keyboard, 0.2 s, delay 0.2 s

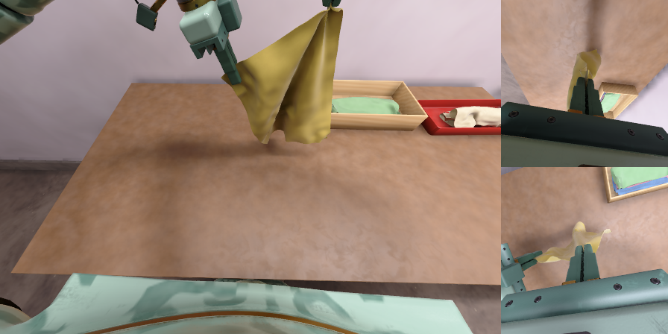R 116 81 342, 2 96 29, 100 -1 -5, 2. L -30 201 342, 33 94 4, 9 -7 99, 2. Base. Camera 480, 0 84 54, 100 0 0

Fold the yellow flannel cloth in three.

R> d2 f5 s3 L> a9 r13 s1 i2 q1 j5 x1
